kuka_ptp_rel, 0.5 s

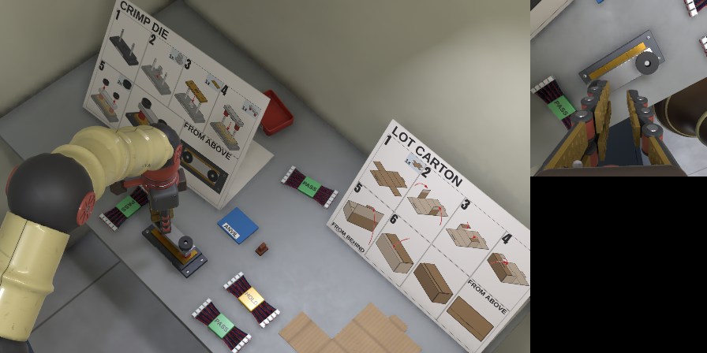R joints 6 20 34 86 0 39 52, 609 -58 903, 0 0 -100, -85 -53 0, 20. Torso joints 244. Base. Camera -167 -394 2489, 51 9 -86, 27 -96 6

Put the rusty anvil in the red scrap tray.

PTP_REL {A1 1.28, A2 -2.10, A3 0.64, A4 2.20, A5 0.24, A6 -0.92, A7 -26.79}
GRIP(20.3)
